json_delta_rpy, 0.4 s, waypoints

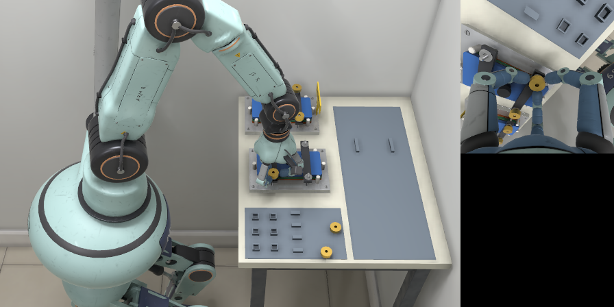R 301 60 51, 0 0 -100, -100 4 0, 29, tips 0 -22 133, 19 11 132, -19 11 133. Base. Camera 194 -843 1209, 0 64 -77, 100 -1 -1

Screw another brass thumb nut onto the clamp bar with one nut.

{"arm": {"position": {"x": 0.1, "y": -0.1, "z": 0.1}, "rotation": {"roll": 0.0, "pitch": 0.0, "yaw": 5.5}, "grip": 0.18, "thumb": {"thumb_x": 0.0, "thumb_y": 2.5, "thumb_z": 0.0}, "index": {"index_x": -2.0, "index_y": -0.9, "index_z": 0.5}, "middle": {"middle_x": 2.0, "middle_y": -1.4, "middle_z": 0.0}}, "base": {"forward": -0.2, "left": 0.0, "turn_left": 0.0}}
